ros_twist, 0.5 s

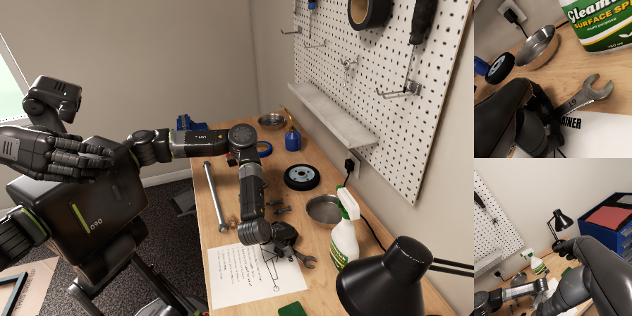R 285 -54 563, 10 82 -56, 99 -12 1, 96, tips 15 -12 123, 21 106 124, 4 106 125, -13 107 122, -28 104 102. L 489 301 -4, 2 9 -100, -20 -98 -9, 5, tips 18 -32 106, 18 -61 108, 7 -43 70, -9 -40 62, -20 -39 56. Camera 795 -272 821, -52 65 -56, 83 55 -13

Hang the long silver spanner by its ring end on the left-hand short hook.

right_twist: {linear: {x: 0.002, y: 0.001, z: -0.001}, angular: {x: 0.00, y: 0.00, z: 0.00}}
right_gripper: {position: 0.096}
right_thumb: {thumb_x: 0.000, thumb_y: 0.000, thumb_z: 0.000}
right_index: {index_x: 0.000, index_y: 0.000, index_z: 0.000}
right_middle: {middle_x: 0.000, middle_y: 0.000, middle_z: 0.000}
right_ring: {ring_x: 0.000, ring_y: 0.000, ring_z: 0.000}
right_little: {little_x: 0.000, little_y: 0.000, little_z: 0.000}
left_twist: {linear: {x: 0.001, y: 0.000, z: 0.041}, angular: {x: 0.00, y: 0.00, z: 0.00}}
left_gripper: {position: 0.000}
left_thumb: {thumb_x: 0.000, thumb_y: 0.004, thumb_z: 0.001}
left_index: {index_x: 0.000, index_y: -0.002, index_z: 0.002}
left_middle: {middle_x: 0.000, middle_y: -0.002, middle_z: -0.006}
left_ring: {ring_x: -0.002, ring_y: -0.002, ring_z: -0.005}
left_little: {little_x: -0.001, little_y: -0.003, little_z: -0.004}
